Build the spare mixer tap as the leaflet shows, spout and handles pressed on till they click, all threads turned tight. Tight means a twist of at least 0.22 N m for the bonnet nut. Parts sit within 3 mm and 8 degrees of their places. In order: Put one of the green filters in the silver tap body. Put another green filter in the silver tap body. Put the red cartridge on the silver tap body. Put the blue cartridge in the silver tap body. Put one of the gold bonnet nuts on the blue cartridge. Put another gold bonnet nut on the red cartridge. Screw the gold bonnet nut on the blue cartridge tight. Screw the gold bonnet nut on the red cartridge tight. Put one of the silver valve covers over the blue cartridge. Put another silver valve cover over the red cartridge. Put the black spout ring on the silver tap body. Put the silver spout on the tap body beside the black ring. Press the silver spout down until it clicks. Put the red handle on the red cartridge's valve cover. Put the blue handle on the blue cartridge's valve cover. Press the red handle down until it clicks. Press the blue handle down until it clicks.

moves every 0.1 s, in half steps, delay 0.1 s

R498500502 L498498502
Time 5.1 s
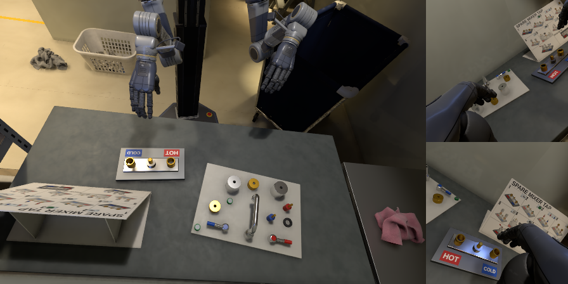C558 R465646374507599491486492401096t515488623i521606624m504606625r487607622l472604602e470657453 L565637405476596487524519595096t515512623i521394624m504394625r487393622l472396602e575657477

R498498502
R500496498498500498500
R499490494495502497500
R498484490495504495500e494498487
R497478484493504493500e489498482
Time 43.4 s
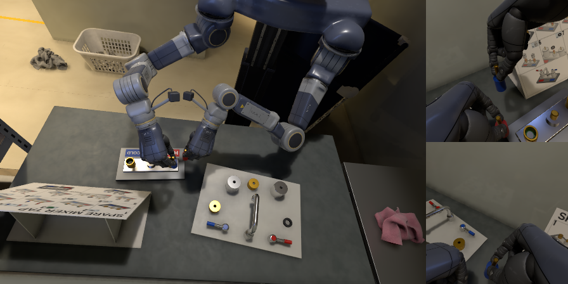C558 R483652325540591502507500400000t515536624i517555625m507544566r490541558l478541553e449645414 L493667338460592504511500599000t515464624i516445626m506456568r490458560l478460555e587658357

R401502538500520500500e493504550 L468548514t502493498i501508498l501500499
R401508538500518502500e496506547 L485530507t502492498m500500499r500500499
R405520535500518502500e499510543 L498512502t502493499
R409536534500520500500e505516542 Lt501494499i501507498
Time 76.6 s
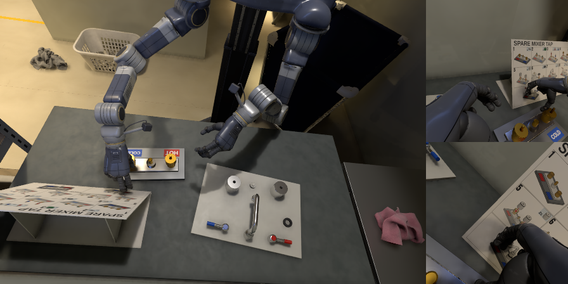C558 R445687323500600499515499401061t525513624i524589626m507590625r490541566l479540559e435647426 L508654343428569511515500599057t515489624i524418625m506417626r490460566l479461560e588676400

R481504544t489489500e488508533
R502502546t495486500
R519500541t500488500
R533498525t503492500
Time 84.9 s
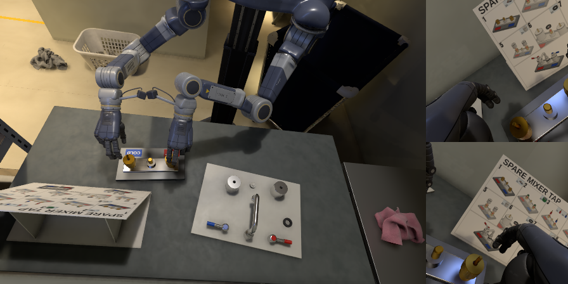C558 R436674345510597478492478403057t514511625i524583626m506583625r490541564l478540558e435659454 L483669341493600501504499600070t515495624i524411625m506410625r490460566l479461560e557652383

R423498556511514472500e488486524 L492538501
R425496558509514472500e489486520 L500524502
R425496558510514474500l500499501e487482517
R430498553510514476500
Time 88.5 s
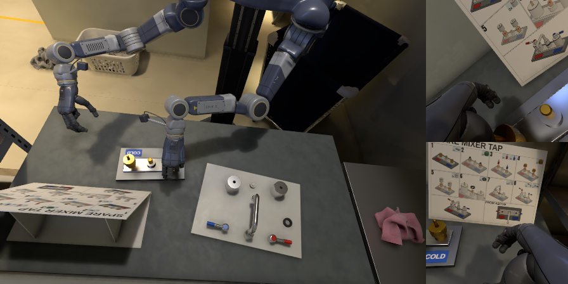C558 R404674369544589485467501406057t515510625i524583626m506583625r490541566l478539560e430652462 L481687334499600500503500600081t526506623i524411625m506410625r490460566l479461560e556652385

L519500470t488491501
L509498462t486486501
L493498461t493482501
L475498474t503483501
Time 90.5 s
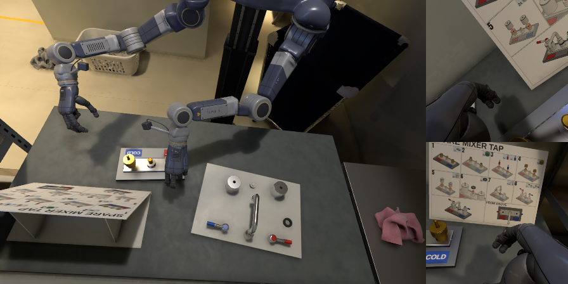C558 R405673368544589485467501406057t515510625i524583626m506583625r490541566l478539560e430652462 L483688327500600500503500600073t503499622i524411625m506410625r490460566l479461560e557651383

L463498507t513495502
L463498523t513500502
L476500539t513506502
L494502546t509510501
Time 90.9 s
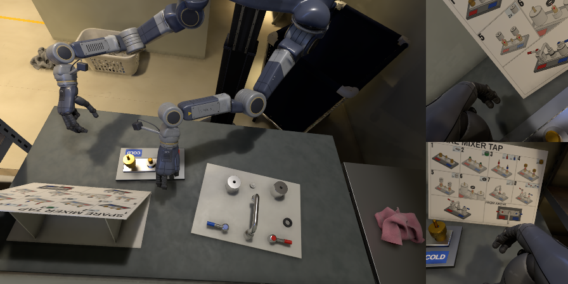C558 R404674368544589485467501406057t515510625i524583626m506583625r490541566l478539560e430652462 L476687327500600500503500600059t515484624i524411625m506410625r490460566l479461560e551646384

L512502545t504513500
L527500536t498512499
L538500520t495510499e530524495
L541500503t492506499
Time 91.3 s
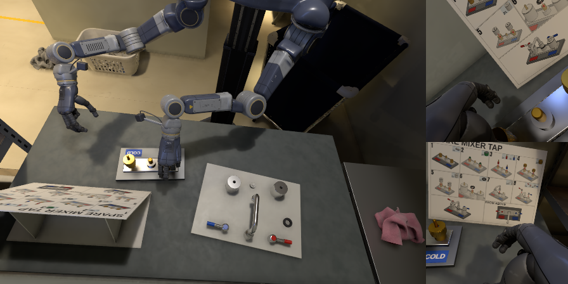C558 R404674369544589485467501406057t515510625i524583626m506583625r490541566l478539560e430652463 L478687335500600500503500600072t524497624i524411625m506410625r490460566l479461560e553651386

L538500487t491501500
L532500474t490497500
L518498462t492494500
L501498459t496492500
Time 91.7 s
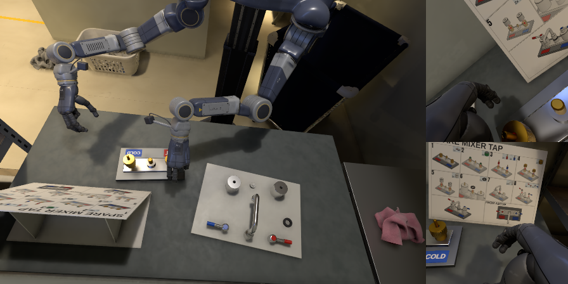C558 R404673369544589485467501406057t515510625i524583626m506583625r490541566l478539560e430652462 L485688332500600500503500600078t513504624i524411625m506410625r490460566l479461560e560654384

L484498464t501492501
L469496475t504493501
L462496492t507495501
L459496511t509498501
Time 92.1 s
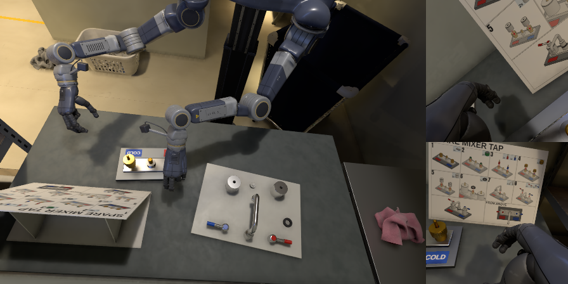C558 R404674368544589485467501406057t515510625i524583626m506583625r490541566l478539560e430652462 L482688325500600500503500600068t506493624i524411625m506410625r490460566l479461560e556649382

L464498527t510502501
L471500542t511507501
L483502554t511513500
L499502561t506516500
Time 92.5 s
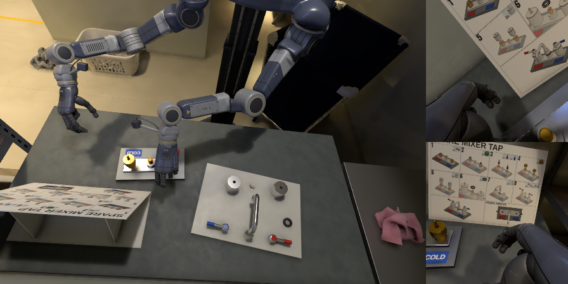C558 R404674368544589485467501406057t515510625i524583626m506583625r490541566l478539560e430652462 L475687329500600500503500600059t518485625i524411625m506410625r490460566l479461560e550646384

L527500558t500512499
L543498547t496503500
L533500527500510500500t495499500
L514500510500518500500t495497500
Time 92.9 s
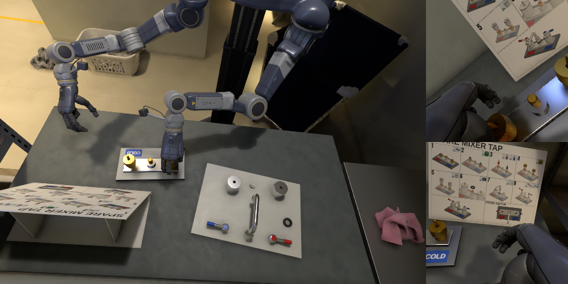C558 R404673369544589485467501406057t515510625i524583626m506583625r490541566l478539560e430652463 L480688341499600500504500600073t518499624i524411625m506410625r490460566l479461560e555654387

L502498502502512500500
L500498502
hold
hold
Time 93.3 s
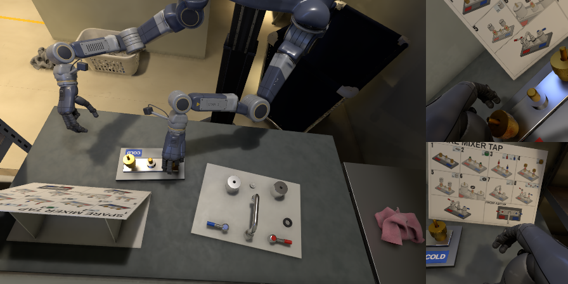C558 R404674368544589485467501406057t515510625i524583626m506583625r490541566l478539560e430652462 L481688341500600500511500599071t515496624i524411625m506410625r490460566l479461560e558656387

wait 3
L502500502
hold
hold
L504498501
hold
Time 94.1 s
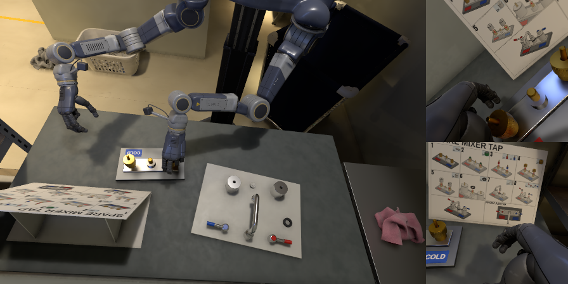C558 R404674368544589485467501406057t515510625i524583626m506583625r490541566l478539560e430652462 L481688341500600500511500599071t515496624i524411625m506410625r490460566l479461560e558656387

Lt500495500i500506500m500505500
hold
Lt500495500m500505500
Lt500495500i500505500m500505500
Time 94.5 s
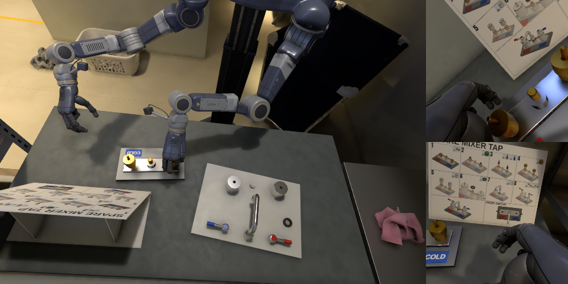C558 R404674368544589485467501406057t515510625i524583626m506583625r490541566l478539560e430652462 L481688341500600500511500599063t515493624i524415625m506414626r490460566l479461560e559656387

Lt500495500i500505500m500505500
Lt500495500i500505500m500505500
Lt500496500i500505500m500505500
Lt500496500i500505500m500505500
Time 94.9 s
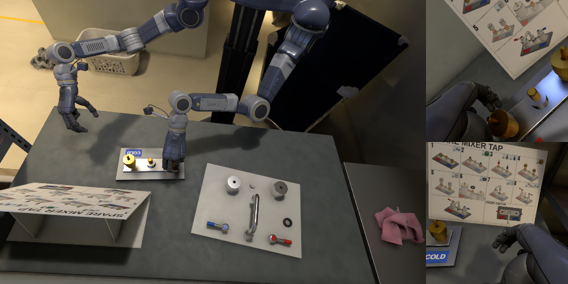C558 R404674368544589485467501406057t515510625i524583626m506583625r490541566l478539560e430652462 L481688341500600500511500599052t515487624i524421625m506420626r490460566l479461560e559656387

Lt500496500i500505500m500505500
Lt500496500i500505500m500505500
Lt500496500i500505500m500505500
Lt500496500i500505500m500506500
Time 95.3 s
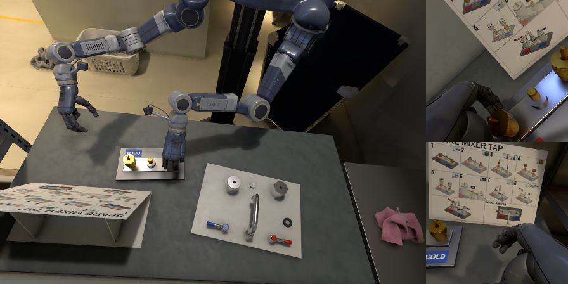C558 R404674368544589485467501406057t515510625i524583626m506583625r490541566l478539560e430652462 L481688341500600500511500599042t515483624i524427625m506426626r490460566l479461560e559656387

Lt500499500i500505500m500506500
Lt500501500i500499500m500503500
Lt501488498i499505499m500505498r500500499l500500499
Lt502476494i499510497m500509496r500500497l500500497
Lt502475494i499512497m500510496l501500497
